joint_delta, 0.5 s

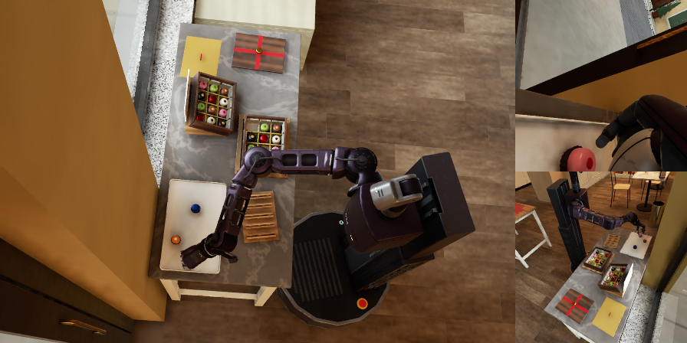R joints 81 21 -98 81 42 -60 40, 622 -35 859, 18 -33 -93, 87 50 0, 21, tips 13 16 104, 13 62 105, 5 36 62, -9 34 56, -18 33 50. Torso joints 628. Base. Camera 610 319 2683, -14 -32 -94, -98 20 8

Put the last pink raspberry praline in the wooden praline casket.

R488498498491488510503479t500509499i500492499m500500498r500500498l500500498 B500500500
